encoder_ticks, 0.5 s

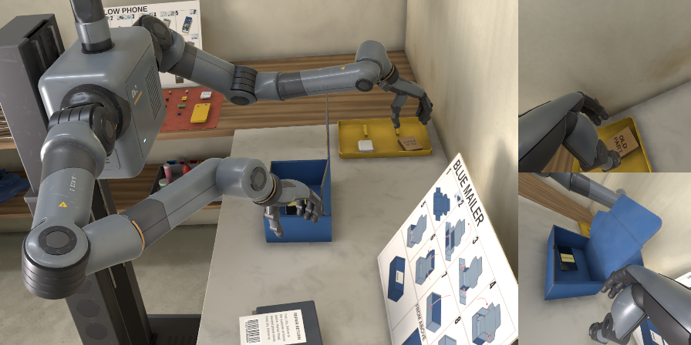R joints 8 82 -29 143 56 -43 18, 436 -158 918, 6 7 -100, 68 73 9, 55, tips 16 11 123, 27 82 125, 6 83 124, -16 83 121. L joints 40 27 -17 72 16 -71 36, 737 298 891, 2 -1 -100, -96 -28 -1, 57, tips 17 -10 124, 27 -83 125, 6 -83 125, -16 -84 121. Torso joints 642. Base. Camera 526 -1117 1686, -13 82 -55, 99 9 -10
2138,2978,1722,3680,2690,1554,2250,55,16,11,123,27,82,125,6,83,124,-16,83,121,2502,2358,1849,2863,2231,1238,2456,57,17,-10,124,27,-83,125,6,-83,125,-16,-84,121,642,0,0,2048

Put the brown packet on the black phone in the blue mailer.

2140,2976,1721,3680,2689,1552,2250,55,16,11,123,27,83,125,6,83,124,-16,83,121,2480,2359,1847,2831,2244,1297,2425,51,17,-15,124,27,-81,125,6,-82,125,-16,-82,121,642,0,0,2048
